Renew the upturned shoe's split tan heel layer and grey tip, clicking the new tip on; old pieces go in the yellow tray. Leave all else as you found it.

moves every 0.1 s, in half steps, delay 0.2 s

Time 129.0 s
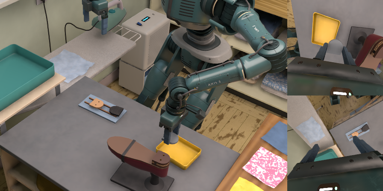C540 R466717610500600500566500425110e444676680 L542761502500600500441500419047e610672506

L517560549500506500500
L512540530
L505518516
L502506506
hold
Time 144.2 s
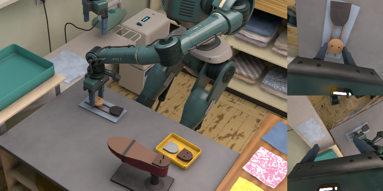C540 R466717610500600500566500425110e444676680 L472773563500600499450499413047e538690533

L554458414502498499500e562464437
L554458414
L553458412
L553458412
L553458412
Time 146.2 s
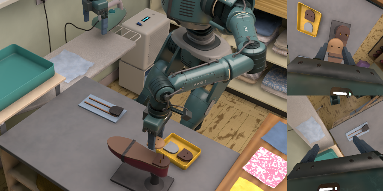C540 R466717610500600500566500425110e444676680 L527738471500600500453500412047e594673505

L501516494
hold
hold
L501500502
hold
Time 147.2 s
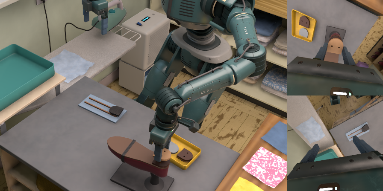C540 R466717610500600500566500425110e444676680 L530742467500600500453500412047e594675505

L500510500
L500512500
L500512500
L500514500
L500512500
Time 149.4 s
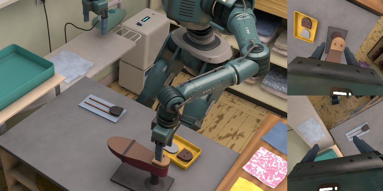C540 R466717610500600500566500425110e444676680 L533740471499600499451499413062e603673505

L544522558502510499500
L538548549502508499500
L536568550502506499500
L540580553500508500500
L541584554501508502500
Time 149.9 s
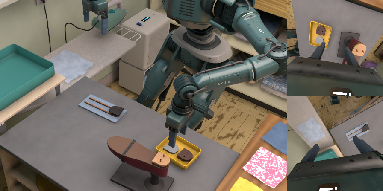C540 R466717610500600500566500425110e444676680 L546747487500600500443500418062e617676508

L541588554501508502500
L535586549500508500500
L523570533
L511550514
L502524503e491502496
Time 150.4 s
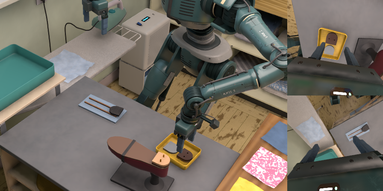C540 R466717610500600500566500425110e444676680 L555769500500600500438500422062e623681510

L501508502e493496497
hold
hold
L500514500500500500494
L500528500
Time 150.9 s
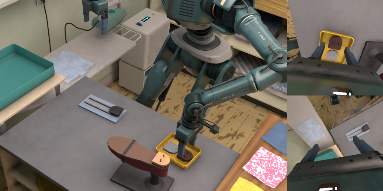C540 R466717610500600500566500425110e444676680 L556773501500600500438500422062e622681510

L500534500
L500528500
L500516500
L500506500
hold
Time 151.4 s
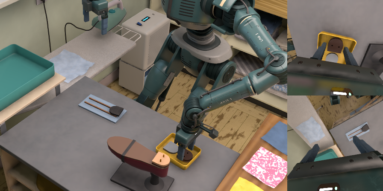C540 R466717610500600500566500425110e444676680 L556780501500600500438500422056e619684509

L500500500500500500479
hold
hold
hold
hold
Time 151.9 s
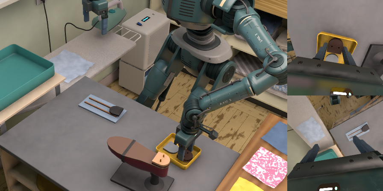C540 R466717610500600500566500425110e444676680 L556780501500600500438500422047e619684509

hold
L500486500
L500472500
L495456496
L491444489500498500500
L482428476500496500500
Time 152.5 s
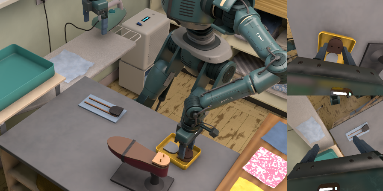C540 R466717610500600500566500425110e444676680 L556775501500600499438499422047e621682509

L472418463500494500500
L464414454502492499500
L462416451502492499500e475476490
L464418450500494500500e470474493
L465422451498494501500e469474491
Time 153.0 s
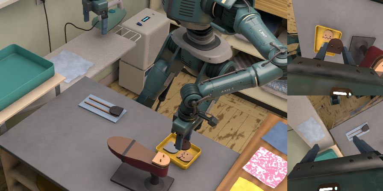C540 R466717610500600500566500425110e444676680 L549754492500600500442500418047e619677509

L468438456500494500500
L466454458500494500500
L459470446499490498500
L449478430499488498500
L448490429500490500500
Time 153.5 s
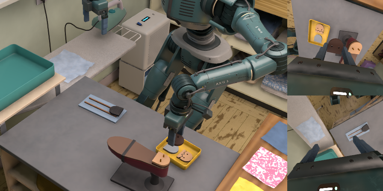C540 R466717610500600500566500425110e444676680 L539739479500600500447500415047e609673506

L454500439498492501500
L473512460498494501500
L488522481
L497518495
hold
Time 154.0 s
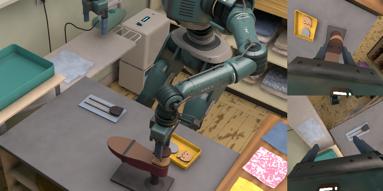C540 R466717610500600500566500425110e444676680 L530740467500600501453501412047e594674505

hold
hold
L502500499
L502502499
L502506499
L502508499
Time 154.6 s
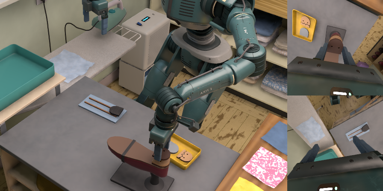C540 R466717610500600500566500425110e444676680 L530741467500600500453500412047e594675505

L500510500
L500510500
L500510500
L500510500
L500510500
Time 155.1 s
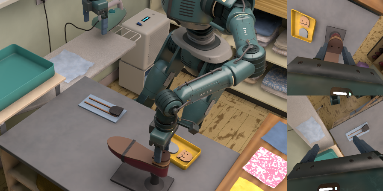C540 R466717610500600500566500425110e444676680 L530743466500600500453500412047e594676505

Re499500498 L500510500e497496499
L500508500
hold
L501502502500498500500
L500500500
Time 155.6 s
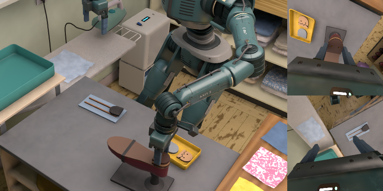C540 R466717610500600500566500425110e444676680 L530745466500600500453500412047e593676505

hold
L500500500500500500510
L500500500500500500508
hold
hold
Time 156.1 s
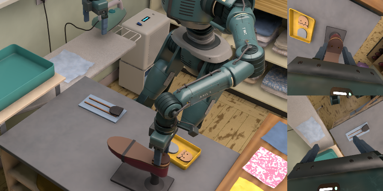C540 R466717610500600500566500425110e444676680 L530746466500600500454500411055e593676505

L500498500
L498486501
L497472507500500500507
L489468528
L477476553500498500500
L465490579
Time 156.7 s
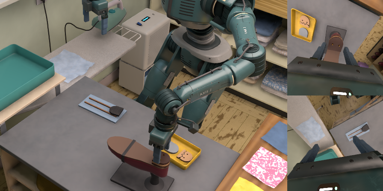C540 R466717610500600500566500425110e444676680 L529741469500600500454500411062e594674505

L457502596500496500500e491488501
L454512603500496500500
L454516603500496500500
L454524600500496500500
L454532600
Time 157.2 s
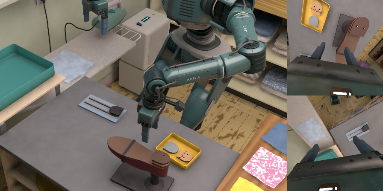C540 R466717610500600500566500425110e444676680 L518742492500600499457499410062e592672505

L456538599502496499500
L457540596e446512508
L457540596501496502500e441508511
L457540596
L458542595500496500500
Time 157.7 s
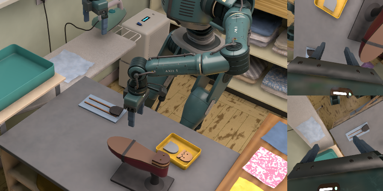C540 R466717610500600500566500425110e444677679 L507751518500600500460500409062e579675507

L458542595
L457540596500496500500
L456542594e425524535
L460546589501496502500
L463548580
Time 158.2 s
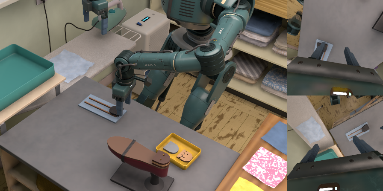C540 R466717610500600500566500425110e444677679 L496762543500600500462500407062e560682514

L477544553
L490536525
L499522506
hold
hold
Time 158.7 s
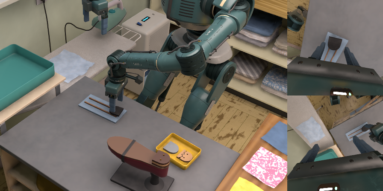C540 R466717610500600500566500425110e444677679 L491772555500600500464500407062e551689520

hold
L497514502
L494530506500502500500
L497536507
L499530503
L500518500
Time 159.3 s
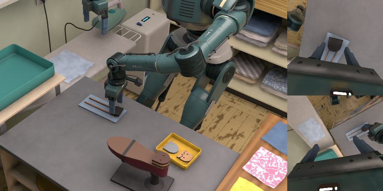C540 R466717610500600500566500425110e444677679 L490776556500600500463500407062e550692522

hold
hold
L500498500500500500473
hold
hold
hold
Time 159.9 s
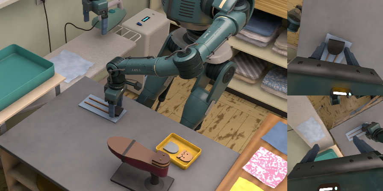C540 R466717610500600500566500425110e444677679 L490779556500600500463500407062e550693522

hold
hold
hold
hold
hold
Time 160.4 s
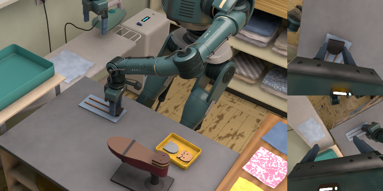C540 R466717610500600500566500425110e444677679 L490779556500600500463500407047e550693522

hold
L500486500
L501470494500496500500e503476493
L510454475500476500500
L522450456500456500500
L528452440500440500500
L532456430500432500500
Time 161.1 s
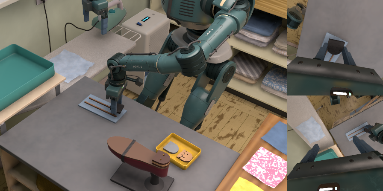C540 R466717610500600500566500425110e444676680 L492771551500600500478500402047e554688518

L534460426500428500500e553474469
L534462426499428498500e557472471
L534462426499428498500e553476476
L532462428500428500500e557480478
L534462426500428500500e557480481
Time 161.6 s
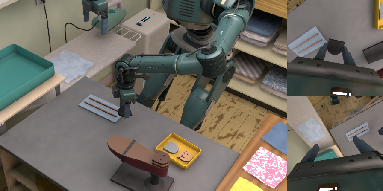C540 R466717610500600500566500425110e444677680 L501760533500600500540500408047e569681510

L534460426500428500500e550482485
L534462426499428498500e548480486
L532460428500428500500
L534462426500428500500
L533462425500428500500
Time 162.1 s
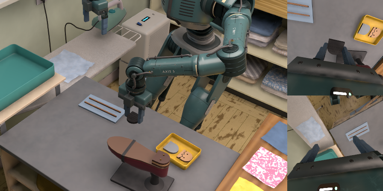C540 R466717610500600500566500425110e444677680 L509750513500600500588500452047e582676506

L534466426499430498500
L532470428497430499500e529482498
L532476428497428499500
L533480425500428500500
L534484426500428500500
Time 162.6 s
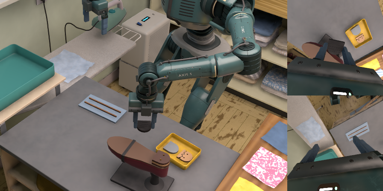C540 R466717610500600500566500425110e444676680 L519741492500600500598500521047e591673505

L534484426498428501500
L534484426497428499500
L532486428499430498500
L529492434500436500500e497496499
L526500443498446501500e497496499
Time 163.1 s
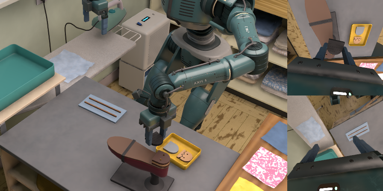C540 R466717610500600500566500425110e444676680 L527737475500600500570500572047e595673505

L516512462498466501500
L508524483500484500500
L502520496499494498500
hold
hold
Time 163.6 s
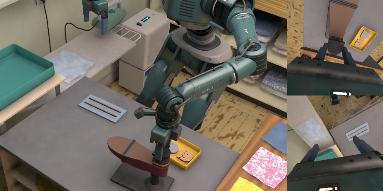C540 R466717610500600500566500425110e444676680 L531741466500600500546500589047e594674505

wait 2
L500502500
L500506500
L499510498
L500510500
L500510500
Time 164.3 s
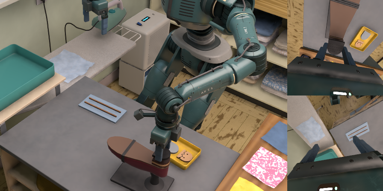C540 R466717610500600500566500425110e444676680 L531741466500600500546500589047e594674505

L500510500
L500508500
L500502500
hold
hold
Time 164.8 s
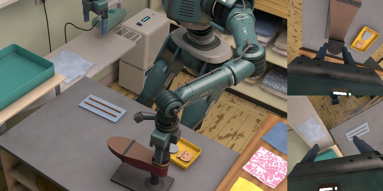C540 R466717610500600500566500425110e444676679 L531744466500600499546500589047e594675505

hold
L498504501
L498510501
L498514501
L500520500
L500526500
L501530502
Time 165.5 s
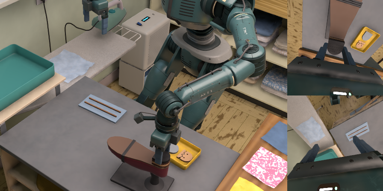C540 R467717610500600500566500425110e444676679 L531744466500600499546501589047e594676505

hold
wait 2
L499522503
L499514503
L498508501
L498502501
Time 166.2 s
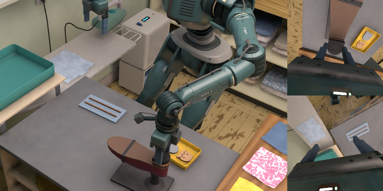C540 R467717610500600500566500425110e444677680 L531744466500600499546501589047e594676505

L498498501
L498496501
hold
hold
L500500500500500500500
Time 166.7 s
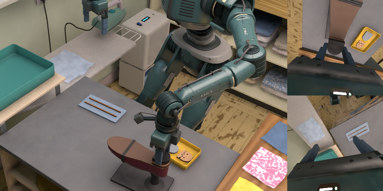C540 R466717610500600500566500425110e444677680 L531744466500600499546501589047e594676505

hold
hold
hold
L500500500500500500510
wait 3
L500494500500500500505
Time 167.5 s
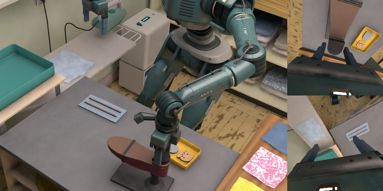C540 R466717610500600500566500425110e444676680 L531744466500600499546501589057e594676505

L499480503503502501500
L503464508
L512452523
L524446542
L534448561
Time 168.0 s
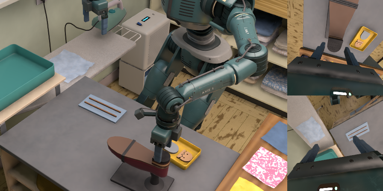C540 R466717610500600500566500425110e444676680 L532738468500600500547500588062e597673505

L535456563
L528470551
L518482532
hold
hold
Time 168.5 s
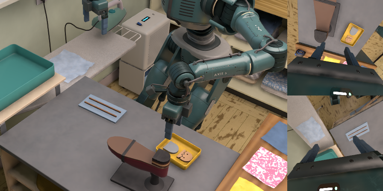C540 R466717610500600500566500425110e444676680 L539727481500600499547501588062e610670507

hold
hold
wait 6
L501500502
hold
L500500500
